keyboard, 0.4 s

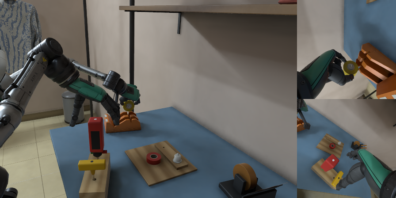R -146 296 595, 0 100 0, 95 0 30, 96, tips 15 -12 123, 21 106 124, 4 106 125, -13 107 122, -28 104 102. L -84 423 1044, -23 69 68, -97 -10 -23, 28, tips 18 -18 124, 14 -77 125, 6 -45 63, -10 -43 56, -22 -42 51. Camera 542, 1 36 93, 100 -3 0

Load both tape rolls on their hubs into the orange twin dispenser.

L> f6 i1 e1 x15
